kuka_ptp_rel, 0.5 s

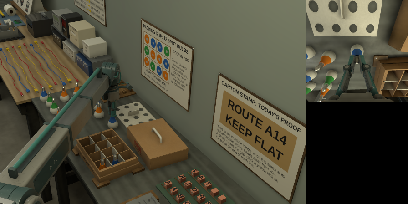R joints -4 91 181 177 0 -91 44, 865 59 899, 0 0 -100, -64 -77 0, 13. Torso joints 627. Base. Camera -489 -583 1868, 81 26 -52, 32 -95 2

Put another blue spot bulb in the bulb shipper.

PTP_REL {A1 0.09, A2 4.91, A3 -3.9, A4 -3.8, A5 0.00, A6 -4.88, A7 -0.10}
GRIP(0.0)
